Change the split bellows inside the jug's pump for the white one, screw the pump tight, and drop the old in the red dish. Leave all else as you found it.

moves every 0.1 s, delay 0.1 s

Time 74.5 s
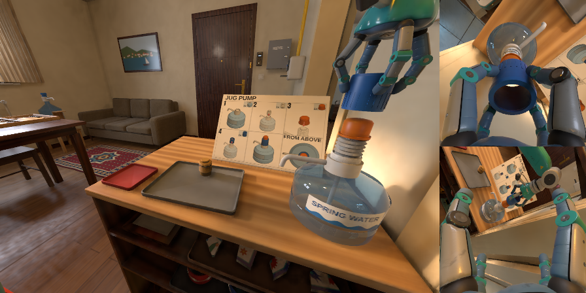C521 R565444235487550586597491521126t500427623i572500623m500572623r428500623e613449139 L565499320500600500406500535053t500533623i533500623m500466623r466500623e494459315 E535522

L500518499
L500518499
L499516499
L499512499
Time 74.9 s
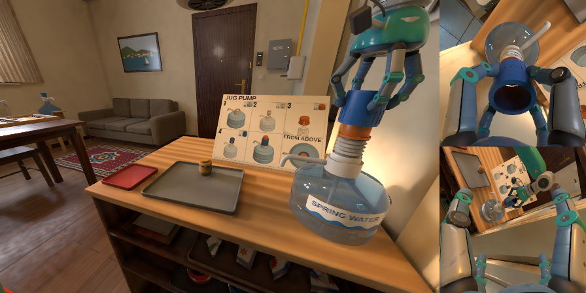C521 R565444235487550586597491521126t500427623i572500623m500572623r428500623e613449139 L565508320500600500406500535053t500533623i533500623m500466623r466500623e493463316 E535522

L499509500
L500507499
L500503499
hold
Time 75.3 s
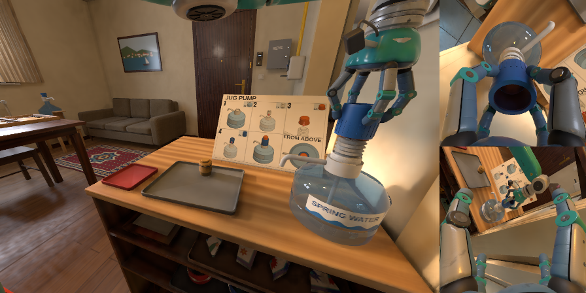C521 R565444235487550586597491521126t500427623i572500623m500572623r428500623e613449139 L565512320500600500406500535053t500533623i533500623m500466623r466500623e493465316 E535522

hold
L499508499
L499517499
L499519500
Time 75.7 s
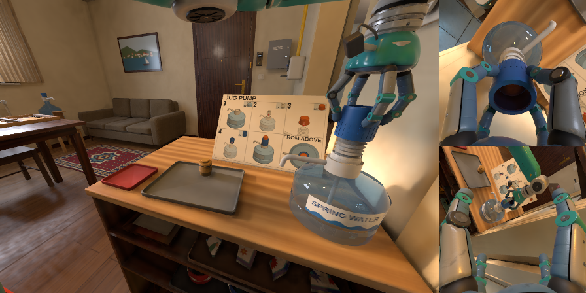C521 R565444235487550586597491521126t500427623i572500623m500572623r428500623e613449139 L565514320500600500406500535053t500533623i533500623m500466623r466500623e493466317 E535522

L500515500
L500511499
L499507499
L499503499
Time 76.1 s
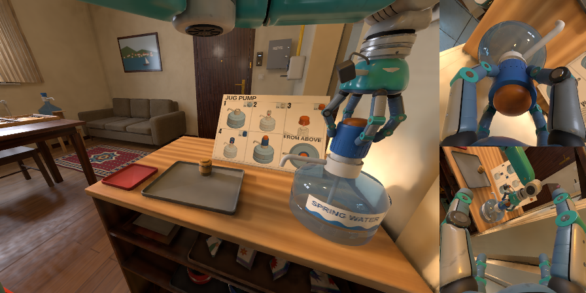C521 R565444235487550586597491521126t500427623i572500623m500572623r428500623e613449139 L565522320499600500406500535053t500533623i533500623m500466623r466500623e493470317 E535522

hold
hold
L500500500500511500500
L500500500499524500500
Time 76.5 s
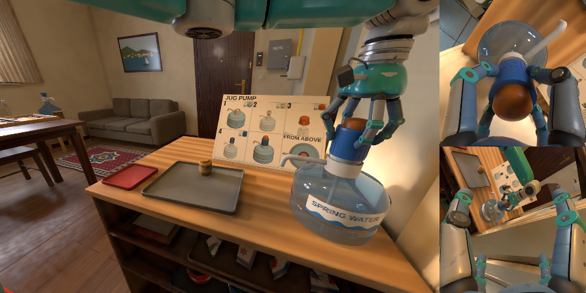C521 R565444235487550586597491521126t500427623i572500623m500572623r428500623e613449139 L565522320500600500407500536053t500533623i533500623m500466623r466500623e492470318 E535522

L499500500499537500500
L499500500500547501500
L500500500500553501500
L500500500500554500500
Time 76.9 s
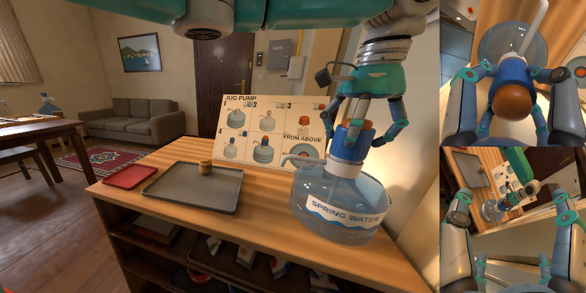C521 R565444235487550586597491521126t500427623i572500623m500572623r428500623e613449139 L565523320500600500442500581053t500533623i533500623m500466623r466500623e493471317 E535522

L499500500500554500500
L499500500500554500500
L500500500500553501500
L500500500500553501500
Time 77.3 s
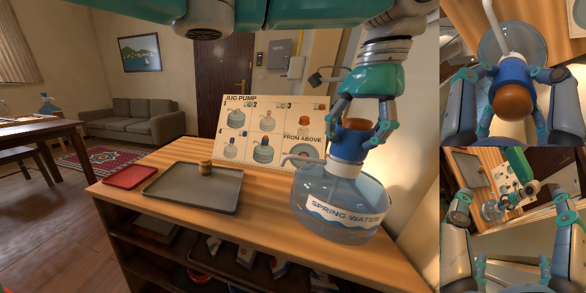C521 R565444235487550586597491521126t500427623i572500623m500572623r428500623e613449139 L565523320500600500507500600053t500533623i533500623m500466623r466500623e492471318 E535522

L500500500500554500500
L499500500500554500500
L499500500500554500500
L500500500500554500500
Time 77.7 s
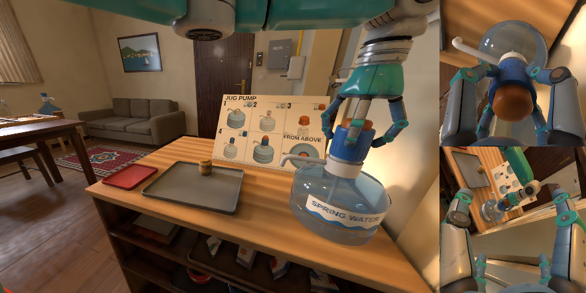C521 R565444235487550586597491521126t500427623i572500623m500572623r428500623e613449139 L565523320500600500581500559053t500533623i533500623m500466623r466500623e493471317 E535522

L500500500500554500500
L500500500500553500500
L500500500500553500500
L500500500500554500500
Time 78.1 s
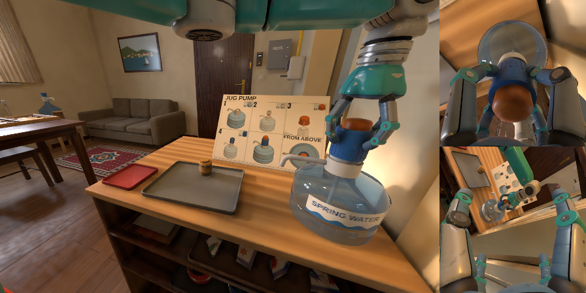C521 R565444235487550586597491521126t500427623i572500623m500572623r428500623e613449139 L565523320500600500599500485053t500533623i533500623m500466623r466500623e493471317 E535522

L500500500500554500500
L500500500500553500500
L500500500500554500500
L500500500500554500500
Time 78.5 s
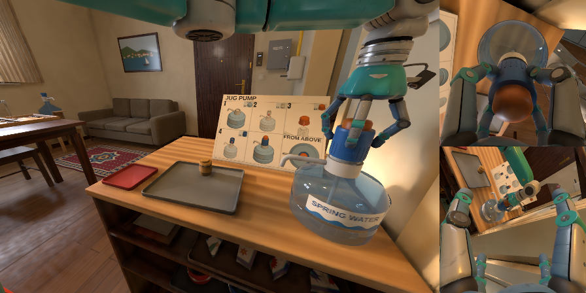C521 R565444235487550586597491521126t500427623i572500623m500572623r428500623e613449139 L565523320500600500567500426053t500533623i533500623m500466623r466500623e493471317 E535522

L500500500500554500500
L500500500500553500500
L500500500500553500500
L500500500500554500500
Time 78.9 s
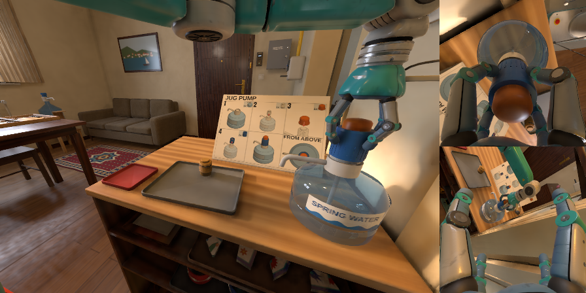C521 R565444235487550586597491521126t500427623i572500623m500572623r428500623e613449139 L565523320500600500485500401053t500533623i533500623m500466623r466500623e493471318 E535522

L500500500500554500500
L500500500500554500500
L500500500499554500500
L500500500499550501500
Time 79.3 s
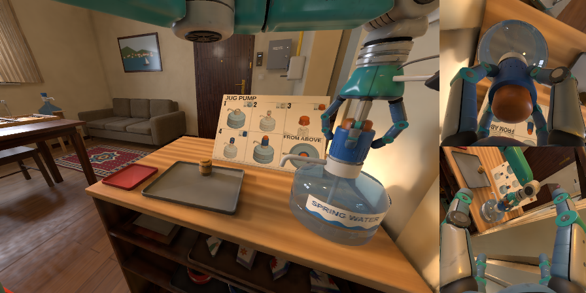C521 R565444235487550586597491521126t500427623i572500623m500572623r428500623e613449139 L565523320501600500426500433053t500533623i533500623m500466623r466500623e492471318 E535522

L500500500500532500500
hold
hold
hold
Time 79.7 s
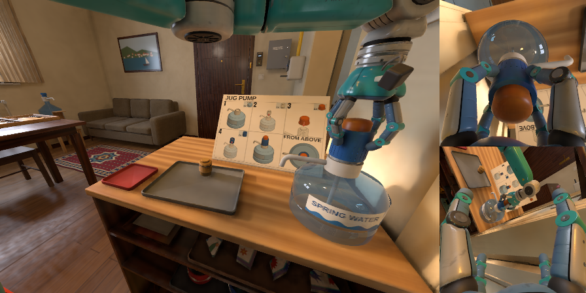C521 R565444235487550586597491521126t500427623i572500623m500572623r428500623e613449139 L565523320501600500403501474053t500533623i533500623m500466622r466500623e492472318 E535522

Lt500490497i486500496m499515496r515500495
L500499500500498501500t500497499i495500499m500505499r505500499
L500499500500496501500t500501500i501500500m500499500r499500500
L500499500500492500500t500502500i502500500m500498500r498500500
L500499500500475500500t500503500i503500500m500497500r497500500
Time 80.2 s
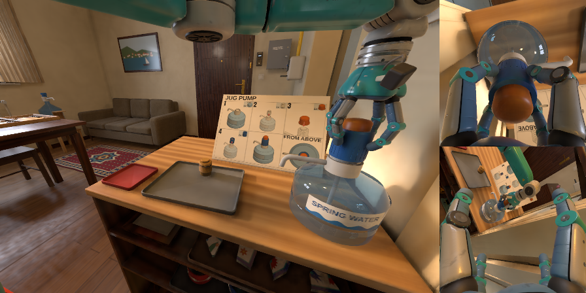C521 R565444235487550586597491521126t500427623i572500623m500572623r428500623e613449139 L565523320500600500404500472056t500534623i534500623m500465623r465500623e493471317 E535522

L500499500500456500500
L500498499501447500500t500502500i502500500
L499498499501446500500i502500500e498503501
L499498500501446499500t500501500r499500500
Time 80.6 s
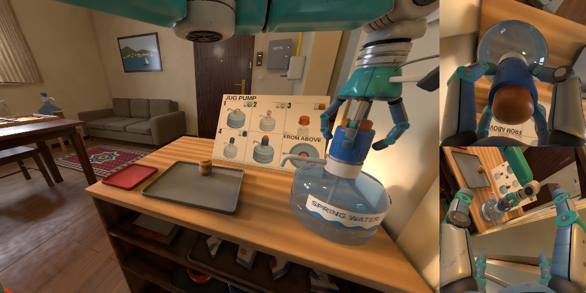C521 R565444235487550586597491521126t500427623i572500623m500572623r428500623e613450139 L565523320500600500440500420061t500537623i537500623m500462623r463500623e492472317 E535522

L500498500500446499500t500501500
L500497500500446500500
L500498499500446500500
L500498499501446500500
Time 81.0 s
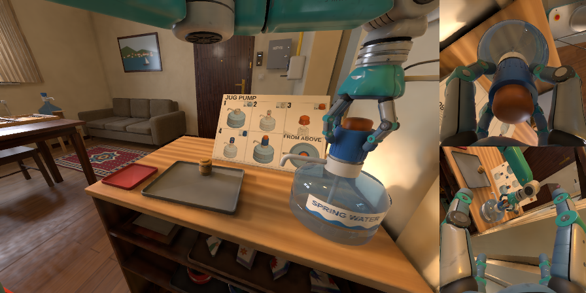C521 R565443235487550586597491521126t500427623i572500623m500572623r428500623e613449139 L565523320500600500506500400062t500538623i538500623m500462623r462500623e492472318 E535522

L500498500501445500500
L499498500500445499500
L499498499500446499500
L499498499500446500500
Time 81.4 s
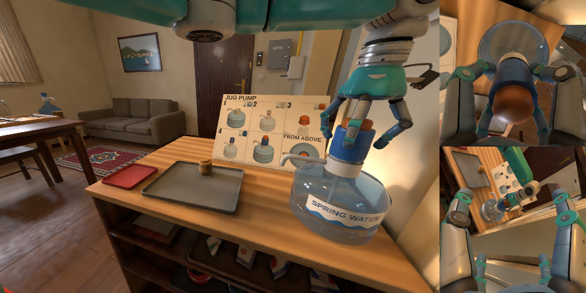C521 R565444235487550586597491521126t500427623i572500623m500572623r428500623e613449139 L565523320500600500582500443062t500538623i538500623m500462623r462500623e492471318 E535522

L500498499500446500500m500499500
L500498500501446500500
L500498500501446500500
L500498499500446500500
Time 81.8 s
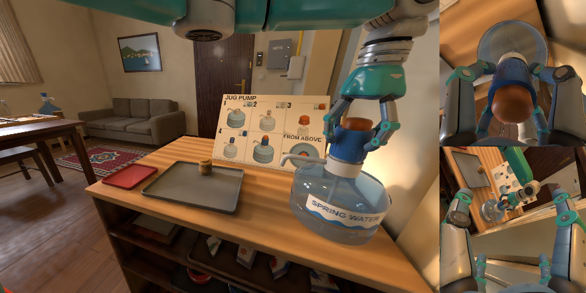C521 R565444235487550586597491521126t500427623i572500623m500572623r428500623e613449139 L565523320500600500598500519063t500538623i538500623m500462623r462500623e493471317 E535522

L500498499500446500500
L499498500501445500500
L499498500501445500500
L500498500500446500500
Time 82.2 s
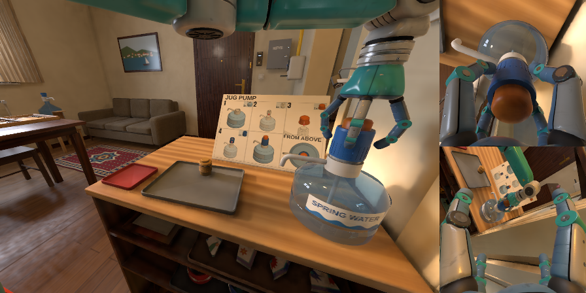C521 R565444235487550586597491521126t500427623i572500623m500572623r428500623e613449139 L565523320499600500562500578063t500538623i538500623m500462623r462500623e493470317 E535522

L500498500500450500500
L499499499500468500500
hold
L499498500500498500500
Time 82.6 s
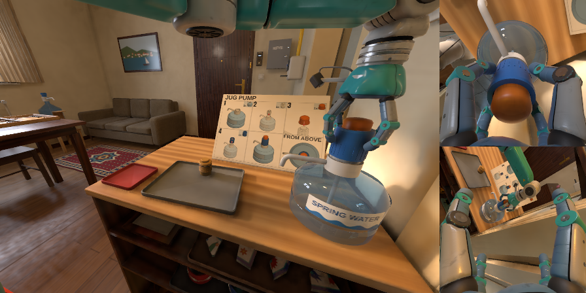C521 R565444235487550586597491521126t500427623i572500623m500572623r428500623e613449139 L565523320499600500499500600063t500538623i538500623m500462623r462500623e493470317 E535522

L500498500
hold
Lt500496500i496500500m500504500r503500500
Lr504500500
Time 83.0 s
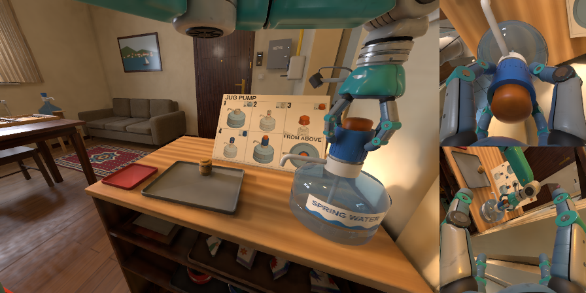C521 R565444235487550586597491521126t500427623i572500623m500572623r428500623e613449139 L565523320499600500498500600063t500538623i538500623m500462623r462500623e493470317 E535522

Lt500496500i495500500
Lt500496500i495500500m500504500r504500500
Lt500496500i501500500m500499500r504500500
Lt500500501i499500500m500500501r500500501
Lt500495499i491500498m500508499r507500499
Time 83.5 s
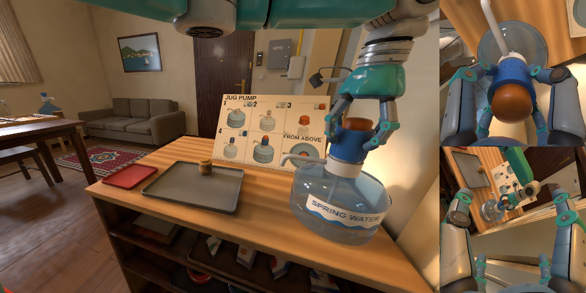C521 R565444235487550586597491521126t500427623i572500623m500572623r428500623e613449139 L565523320499600500499500600056t500534624i535500623m500464623r466500623e493470317 E535522

Lt500490497i482500495m500517496r515500496
L500498499500504500500t500485495i478500493m500521493r521500493
L500498500500523500500
L500498499500543500500m500519494r519500493
L499498499500553500500
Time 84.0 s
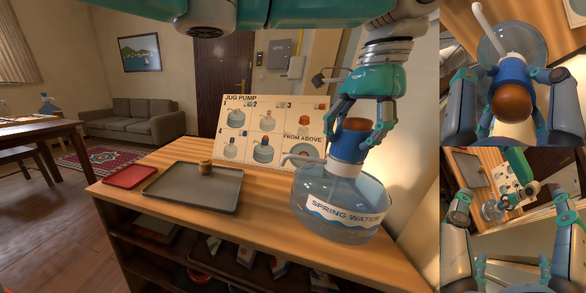C521 R565444235487550586597491521126t500427623i572500623m500572623r428500623e613449139 L565523320499600500531500595053t500532623i534500623m500466623r467500623e493470317 E535522

L499498500500555500500
L499498500500555500500
L499498500500556500500
L499498500499556500500
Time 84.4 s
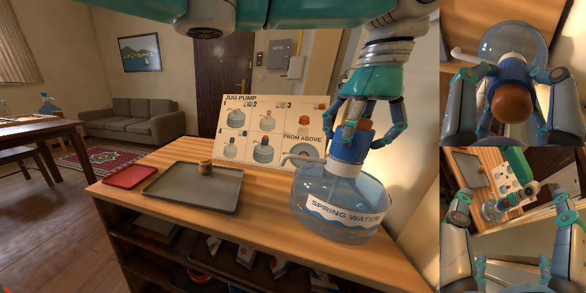C521 R565444235487550586597491521126t500427623i572500623m500572623r428500623e613449139 L565523320500600501590500543053t500532623i534500623m500466623r467500623e493470317 E535522

L499498500499555500500
L499498500500555500500
L500498501500556500500
L500498501500556500500
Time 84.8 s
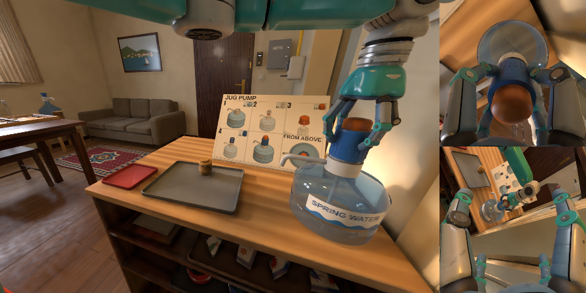C521 R565444235487550586597491521126t500427623i572500623m500572623r428500623e613449139 L565523320500600500596500473053t500532623i534500623m500466623r467500623e492471317 E535522

L500498501500555500500
L500498501500555500500
L500498501500555500500
L500498501500556500500
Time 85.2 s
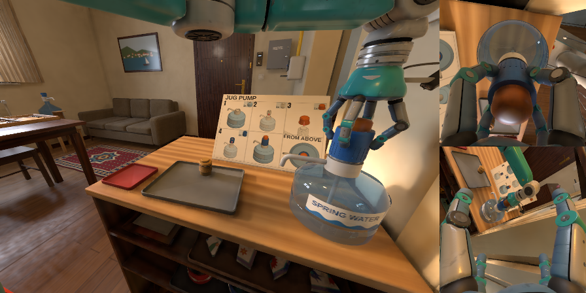C521 R565444235487550586597491521126t500427623i572500623m500572623r428500623e613449139 L565523320500600500537500407053t500532623i533500623m500466623r467500623e492471318 E535522

L500498501500556500500
L500498501500555500500
L501498501500555500500
L501498501500555501500
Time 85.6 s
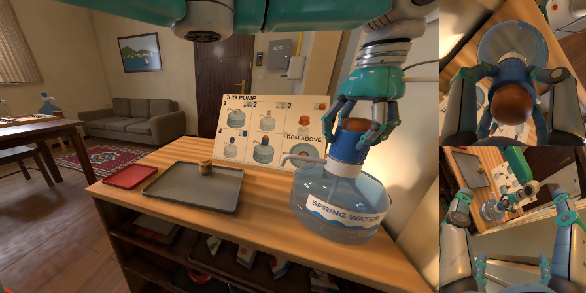C521 R565444235487550586597491521126t500427623i572500623m500572623r428500623e613449139 L565523320501600500457500410053t500533623i533500623m500466623r467500623e492471318 E535522

L501498500500556500500
L501498500500556500500
L501498500500552500500
L501498500500533500500
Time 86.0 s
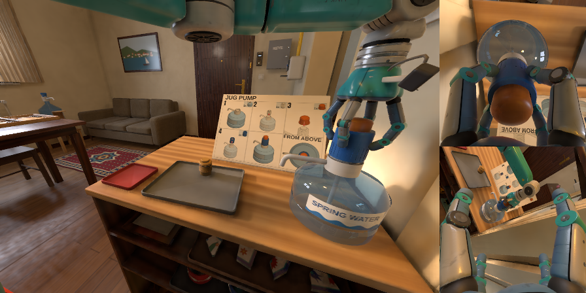C521 R565444235487550586597491521126t500427623i572500623m500572623r428500623e613449139 L565523320500600499409500459053t500533623i534500623m500466623r467500623e492472318 E535522

hold
hold
hold
L501498500501499500500t500493498i490501498m500510498r510501497
L501498500501497500500t500499500i499500500m500501500r501500500
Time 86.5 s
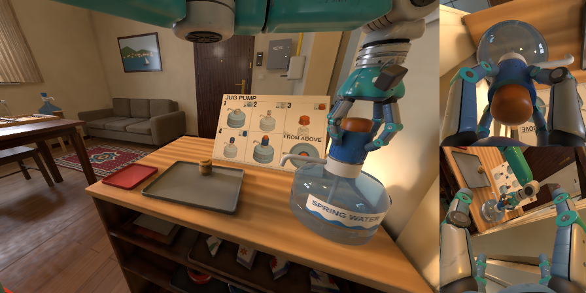C521 R565444235487550586597491521126t500427623i572500623m500572623r428500623e613449139 L565524320500600499402500478053t500533623i534500623m500466623r467500623e493472318 E535522

L501498500500496500500t500501500i501500500m500499500r498500500
L501498500500491500500t500502500i502500500m500497500r497500500
L501498499501474500500t500503500i503500500m500496500r496500500
L500498499501456500500t500503500e499503500
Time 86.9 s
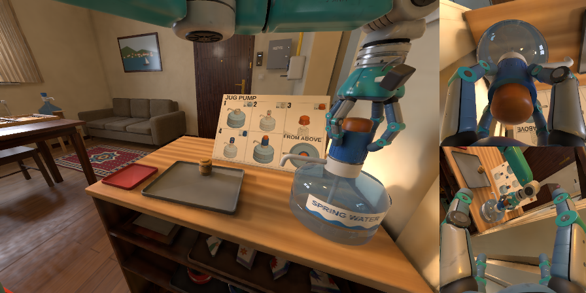C521 R565444235487550586597491521126t500427623i572500623m500572623r428500623e613449139 L565523320500600500408500460059t500536623i537500623m500463623r464500623e493471317 E535522

L500498499500447499500i502500500m500498500
L500499499500445499500i501500500
L499499499500445500500r499500500
L499498499500445500500
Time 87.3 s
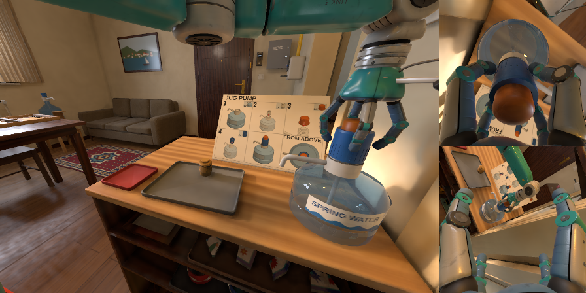C521 R565444235487550586597491521126t500427623i572500623m500572623r428500623e613450139 L565524320500600500465500407063t500538623i538500623m500462623r462500623e492473317 E535522

L500498500501445500500
L500498500501445500500
L500498499500445500500t500501500
L499498499500445499500
